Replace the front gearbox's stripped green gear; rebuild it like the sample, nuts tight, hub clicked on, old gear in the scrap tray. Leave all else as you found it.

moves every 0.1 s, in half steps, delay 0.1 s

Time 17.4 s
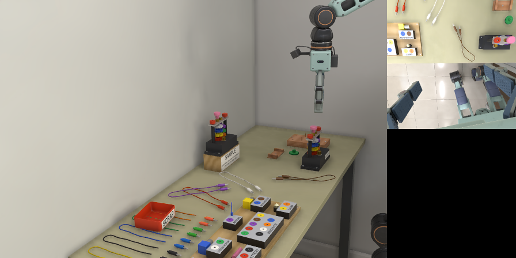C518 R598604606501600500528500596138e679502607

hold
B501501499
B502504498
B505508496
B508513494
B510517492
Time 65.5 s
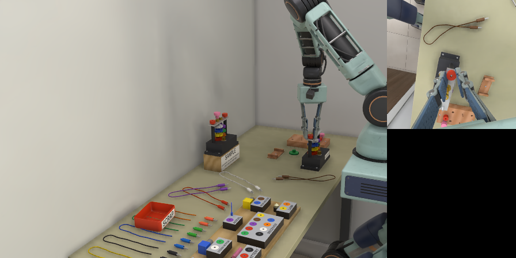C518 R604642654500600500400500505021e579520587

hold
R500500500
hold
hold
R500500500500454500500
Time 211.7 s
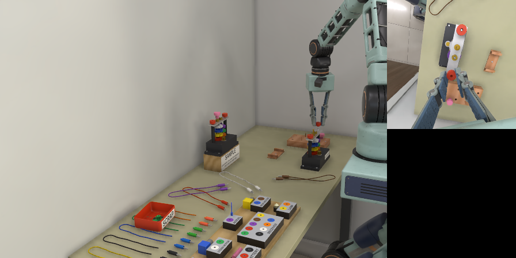C518 R616638675500600500400500505021e637515607

R500512500
R500512500
R500512500
R500510500
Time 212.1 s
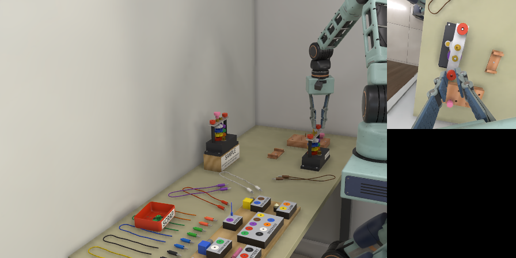C518 R616641675500600500400500505021e637516609

R500508500
hold
hold
R500504500500544500500
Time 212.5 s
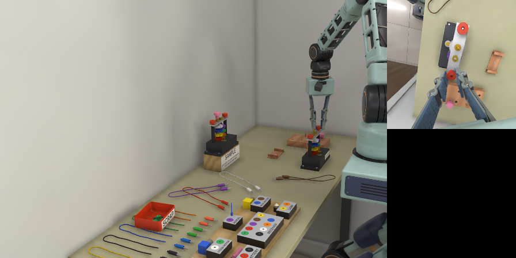C518 R616641676500600500400500505021e637517610

R500502500500590500500
R500502500500608500500
R500502500500608500500
R500502500500610500500
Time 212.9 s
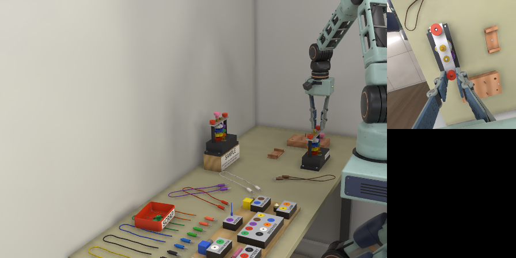C518 R616641676500600500422500563021e633516609

R500502500500608502500
R500502500502608502500
R500502500502608500500
R500502500500608500500
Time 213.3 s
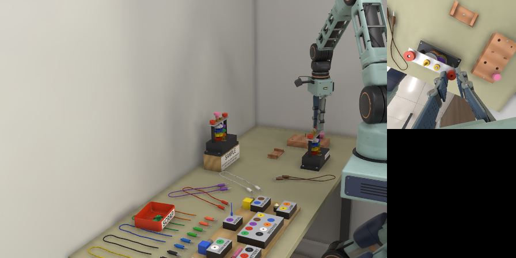C518 R616642676500600500493500600021e627516608

R500502500500606500500
R500502500500606500500
R500502500500610500500
R500502500500610500500
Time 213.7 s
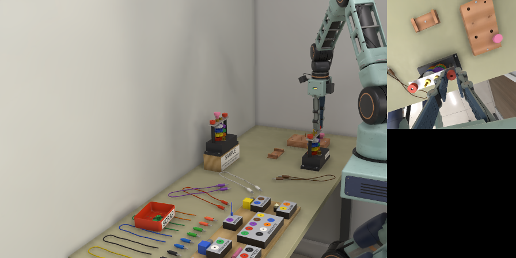C518 R617642676500600500567500574021e621516608

R500502500500608500500
R500502500500608502500
R500502500500608502500
R500502500500608500500
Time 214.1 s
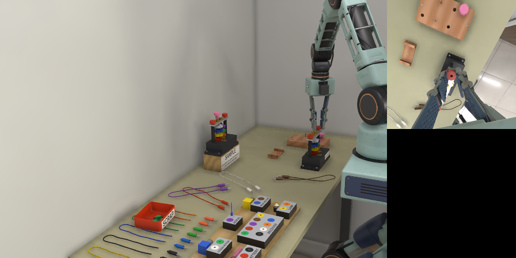C518 R617642676500600500600500501021e614516607

R500502500500608500500
R500502500500608502500
R500502500500606502500
R500502500500604500500
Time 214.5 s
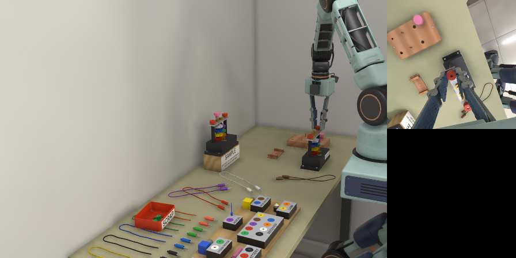C518 R617642676500600500569500428021e608518607

R498502500500608500500
R498502500500608500500
R498502500500608500500
R500502500500606500500
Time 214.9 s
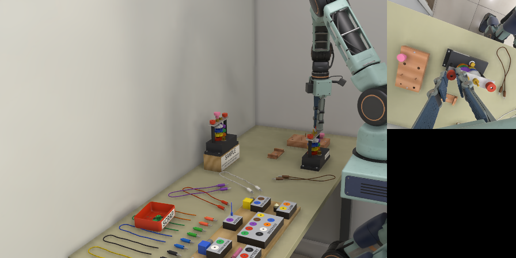C518 R617642676500600500496500400021e600520606

R500502500500608500500
R498502500500608500500
R498502500500610500500
R500502500500606500500
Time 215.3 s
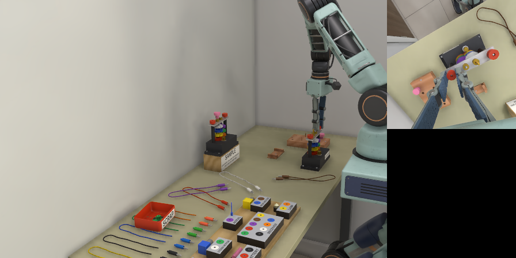C518 R617642676500600500424500435021e593523606

R500502500500608502500
R500502500500606502500
R500502500500596500510
R500502500500544500500
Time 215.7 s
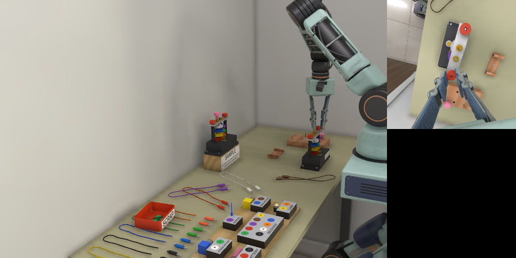C518 R617642676500600500400500510021e585528606

R500502500500482500500
R500500500500434500500
R500500500500406500500
R500500500500394500500
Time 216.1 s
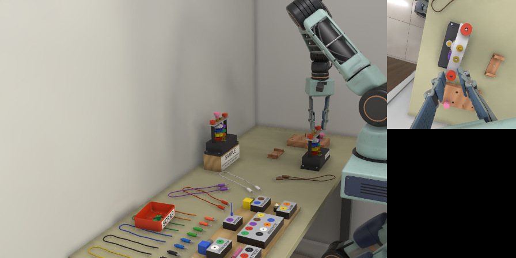C518 R617642676500600500401500488031e585528606

R500498500500394500500
R500498500500394500500
R502500500500396500500
R500500500500394500500
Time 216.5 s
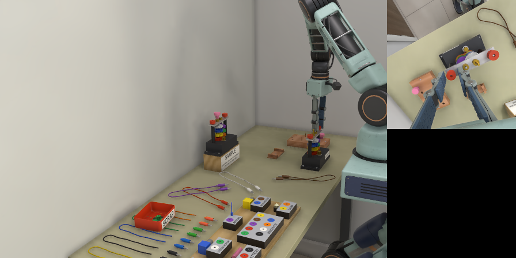C518 R617642676500600500439500420031e593523606

R500500500500392500500
R500500500502392500500
R500500500502394500500
R500498500500394498500
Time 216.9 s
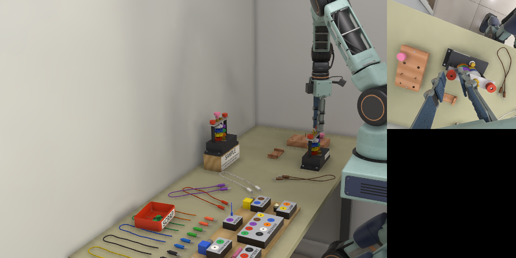C518 R617642676500600500517500401031e601519606

R500500500500394498500
R500500500500394500500
R500500500500394500500
R500500500500394500500
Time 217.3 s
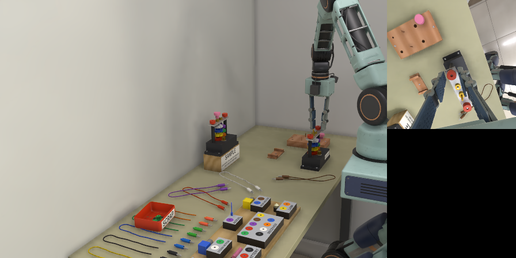C518 R617642676500600500583500444031e608517607

R500500500500392498500
R502498500500392498500
R500500500500392500500
R500500500498396500500
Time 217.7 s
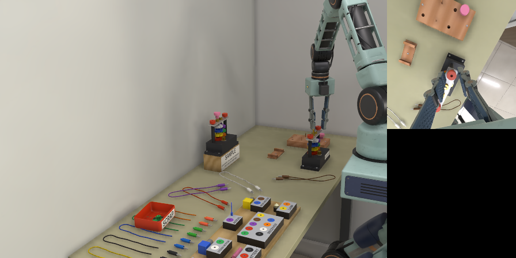C518 R617642676500600500597500523031e615516607

R500500500500396498500
R500500500500392500500
R500500498500392500500
R500500500500392500500
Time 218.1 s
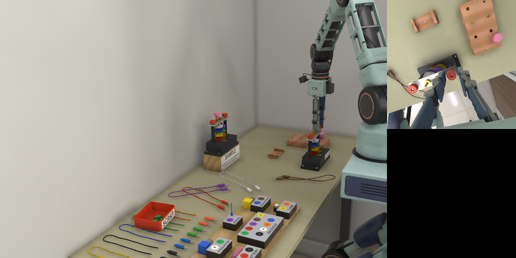C518 R617642676500600500552500586031e621515608

R500500500500394498500
R500500500500392498500
R500500500500392500500
R500500500498392500500
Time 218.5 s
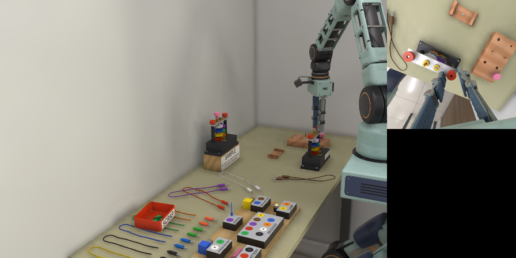C518 R616642676500600500473500596031e626515608

R500500500500392500500
R500500500500392500500
R500500500500394498495
R500500500500396498500
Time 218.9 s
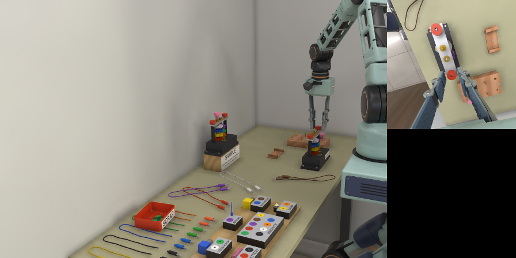C518 R617642676500600500411500546031e633516609

R500500500500400500500
R502500500500436500500
hold
hold
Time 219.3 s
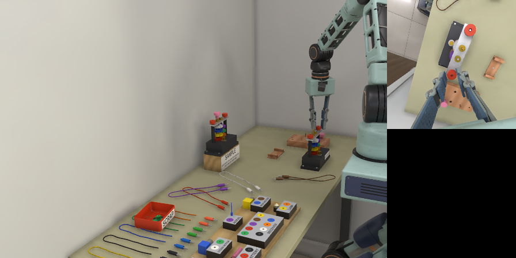C518 R617642676500600500401501490026e638517610

hold
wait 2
R500500500500544502487
R500500500500586502500
R498500500500600500500
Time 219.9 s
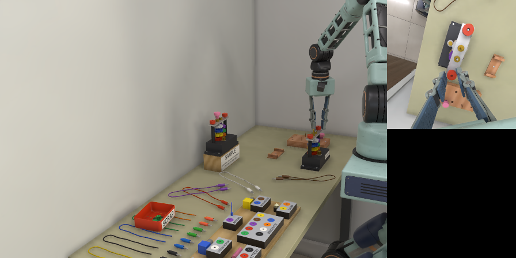C518 R617642676500600500400500504026e637517609

R500500500500602500500
R500500500500606500500
R500500500500604500500
R500500500500602500500
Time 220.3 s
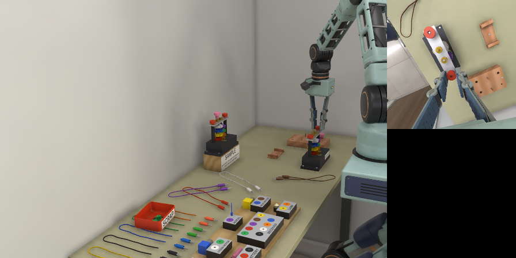C518 R616642675500600500432500573021e631516609

R500500500500602500500
R500500500500604502500
R500500500500604502500
R500500500500604500500
